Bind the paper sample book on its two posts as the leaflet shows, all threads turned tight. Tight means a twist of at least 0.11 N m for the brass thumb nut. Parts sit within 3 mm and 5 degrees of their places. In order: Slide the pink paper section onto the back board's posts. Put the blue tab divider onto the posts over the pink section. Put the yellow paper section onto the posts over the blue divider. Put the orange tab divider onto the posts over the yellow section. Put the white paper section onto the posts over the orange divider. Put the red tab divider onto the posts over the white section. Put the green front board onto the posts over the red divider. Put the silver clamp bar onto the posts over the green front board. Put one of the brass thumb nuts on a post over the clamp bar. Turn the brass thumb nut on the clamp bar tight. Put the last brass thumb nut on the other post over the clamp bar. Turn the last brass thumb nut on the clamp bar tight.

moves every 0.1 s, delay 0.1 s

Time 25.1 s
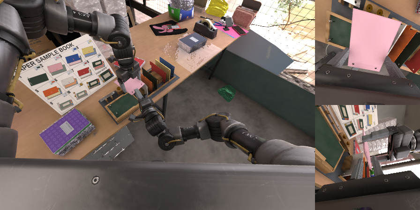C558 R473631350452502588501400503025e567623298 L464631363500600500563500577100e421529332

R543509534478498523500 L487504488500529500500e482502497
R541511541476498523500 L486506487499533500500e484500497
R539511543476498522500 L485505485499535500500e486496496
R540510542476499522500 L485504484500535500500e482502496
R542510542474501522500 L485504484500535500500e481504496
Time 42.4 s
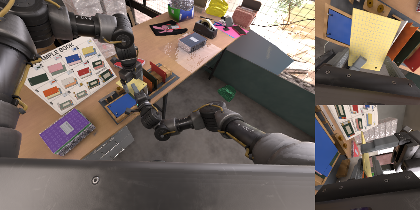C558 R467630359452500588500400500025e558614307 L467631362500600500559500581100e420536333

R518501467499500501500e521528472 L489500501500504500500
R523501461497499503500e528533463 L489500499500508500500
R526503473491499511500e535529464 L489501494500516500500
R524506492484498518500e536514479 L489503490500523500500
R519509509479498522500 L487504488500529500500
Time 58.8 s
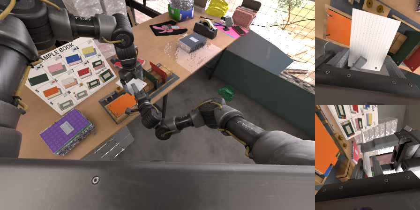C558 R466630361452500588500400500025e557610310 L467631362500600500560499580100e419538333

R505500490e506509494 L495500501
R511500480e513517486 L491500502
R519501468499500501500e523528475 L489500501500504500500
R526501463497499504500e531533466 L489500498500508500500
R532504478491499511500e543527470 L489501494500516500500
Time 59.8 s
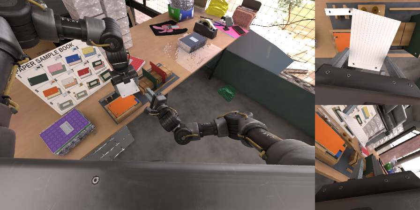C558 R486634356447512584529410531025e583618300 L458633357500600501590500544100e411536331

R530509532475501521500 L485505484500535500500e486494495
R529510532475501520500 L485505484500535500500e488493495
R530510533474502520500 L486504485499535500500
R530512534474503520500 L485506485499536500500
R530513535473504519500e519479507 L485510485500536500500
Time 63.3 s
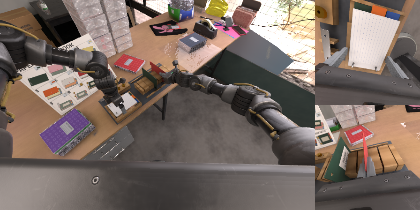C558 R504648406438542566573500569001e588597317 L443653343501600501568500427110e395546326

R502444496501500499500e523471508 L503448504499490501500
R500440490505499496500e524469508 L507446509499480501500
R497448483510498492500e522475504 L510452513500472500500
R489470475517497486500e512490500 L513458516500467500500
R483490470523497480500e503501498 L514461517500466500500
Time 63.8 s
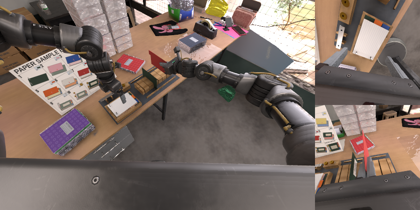C558 R504623402440541569571489569001e598585319 L446629348500600500586500450110e397532325

R480504466525497477500e494509499 L515468516500466500500
R479506466525497476500e488511500 L515474515500466500500
R477507466525497475500e480511502 L516481514499466500500e520486504
R475507467526497475500e471511504 L517487513499466500500e523485504
R474508469526497476500e463512506 L517492512500466500500e522491505
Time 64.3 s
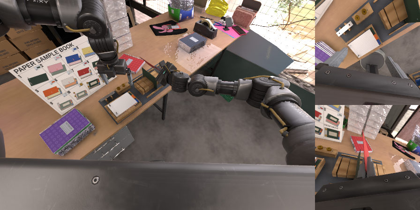C558 R495624387449532580555441559001e594589319 L453616354500600500600500500110e403526326

R472508470526497476500e454514505 L517494512501466500500
R468508471527497476500e446517502 L518500511500466500500
R466508471527497477500 L519508510500467500500e523504507
R462507469527497479500e442533485 L519517508500468500500e524508508
R460506469525497481500e450542474 L518521507500471500500
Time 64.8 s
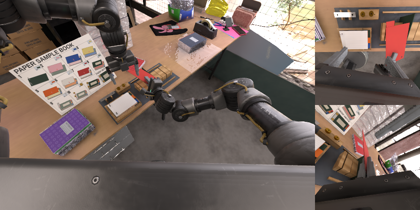C558 R481628372454515587521406527001e573595321 L462615360500600500584500554110e413525329

R464504473519498486500e463540471 L515521505500477500500
R473502480512499491500e476529477 L511517503500484500500
R485501489506499496500 L505510502501491500500
hold
hold
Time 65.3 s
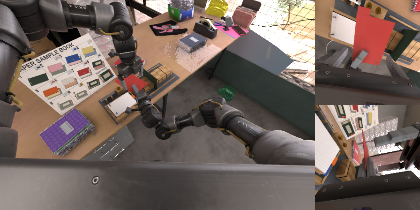C558 R466630361452500588499400500001e557610310 L468624363500600500560500580110e420531332

L501500499
hold
L500504500
Re501504496 L500510500
L500514500499499500500
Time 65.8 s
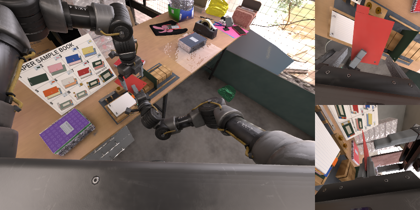C558 R466630361452500588500400500001e557610310 L468624363500600501560499580110e420532332

R500500499 L500514500
L500511500
L500510499
L500507500501500500482
L500503500
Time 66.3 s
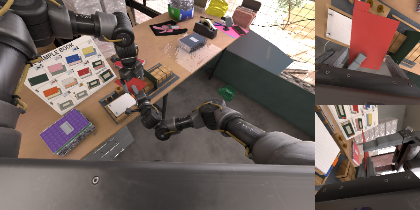C558 R466630361452500588500400500001e557612309 L468631362500600499559500581110e421536333

hold
hold
R500500500500500500525
hold
L500500500500500500490
hold
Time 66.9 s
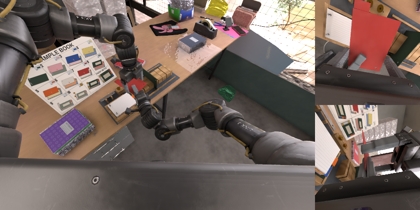C558 R466630361452500588500400500012e557612309 L468631363500600500559500581100e420537333

hold
hold
R503499495e503506496 L498500500
R508500486e508513489 L494500502
R515501473499500501500e516523480 L490500502500503500500
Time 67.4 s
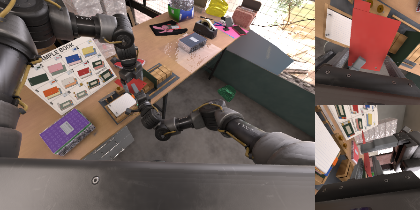C558 R467630360452500588500400500026e557612309 L467631363500600500559500581100e420536333

R522500462499500502500e524531468 L488500500500506500500
R526502466494499507500e533533464 L488501496500512500500
R527505485487498514500e540521473 L488501493500519500500
R525508506481498520500e541503492 L488503489500526500500
R523510518478498522500 L487505487500531500500
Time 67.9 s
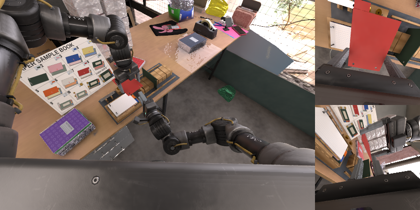C558 R479632349450507586515403516026e574624296 L461632361500600500577500564100e414535332

R520510522477498522500 L485506486500534500500
R519510523476499522500 L484505485500535500500
R519509523476500522500 L485504484500535500500
R520510523475501521500 L485504484500535500500e488493495
R521510524475501520500e530479510 L485504485500535500500
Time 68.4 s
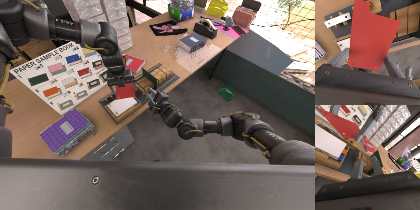C558 R487637359445519581545424548026e587618300 L455634354500600500599500516100e409533330

R521511524474502520500e527479509 L485505485500535500500
R520512525474503520500e522481507 L485508485500535500500e485504496
R518514526473504519500 L485513486500535500500e482513496
R516516528474505517500 L486519487499535500500
R514518529475505515500 L486525489500533500500e487522498
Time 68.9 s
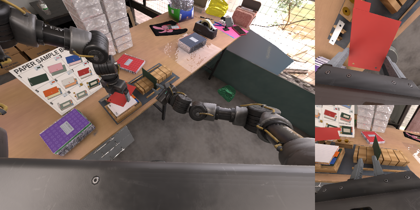C558 R497643373440535572567473569026e600608304 L447640346500600500588500453100e400535327

R511518525479504513500 L489526491500528500500e487524498
R508514520484503510500 L492522493500521500500
R504510511490502506500 L495514496500513500500
L497506498500506500500
hold
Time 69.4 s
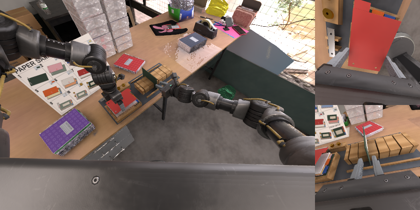C558 R501649381438542566573500569026e599607305 L443648343500600500569500428100e397542327

L500500500
hold
R498500502
R493500508 L501502500
R487501514 L500505500501500500500
R481502521 L500507500
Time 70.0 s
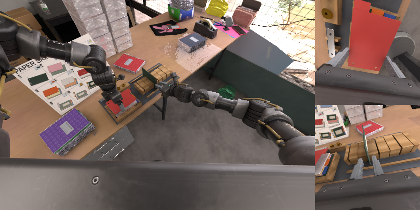C558 R499649382438542566573500569026e598607306 L443649344500600500569500427100e397543327

R478503523 L499508500e496513499
R479502522 L500509500e495516499
R484503517500500500474 L500510499e497516499
R491500510 L500507500
R497501503
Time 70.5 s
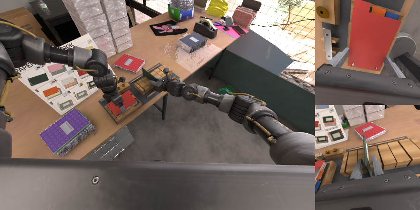C558 R490651393438542566573500569017e584606312 L443653343500600500569500427100e396549327

hold
hold
R500500499
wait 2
L500500500500500500510
R500498499 L500498500
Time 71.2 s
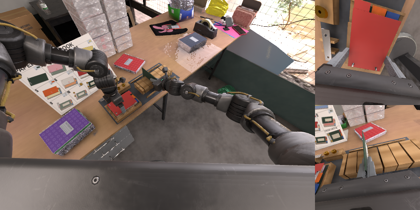C558 R489650393438542566573500569002e584606312 L443653343500600500569500427100e396549327

R500488499 L500489500
R500474500e509485507 L501476500500499500500
R501456499 L502460502500495500500
R502444497501499499500 L504449505500489500500
R501441492504499496500 L508447510500480500500
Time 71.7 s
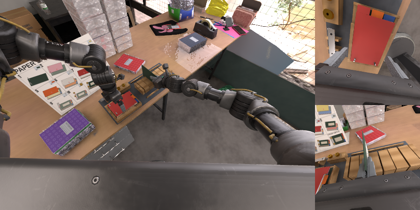C558 R490639392438542566573500569002e589600315 L444643344500600500572500430110e394540325

R500446487509498493500 L511452514499472500500
R496467482516498487500e508486506 L513459516499467501500
R492489478522497481500e500495503 L514462517500466501500
R489504475525497477500 L515469516500466500500e516480502
R489506474526497476500 L515475515500466500500e519477502
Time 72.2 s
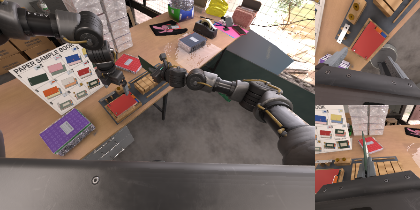C558 R489622386442539572569475568002e592593318 L448623350500600500594500467110e398530325

R487506475525498475500 L515483513500466500500e520483503
R486506476525498475500 L517487512500467500500
R484507478525497476500 L517491512500467500500
R482508480526497477500 L517494512500467500500e521495505
R480508482527497477500 L518501511500466500500e522496505
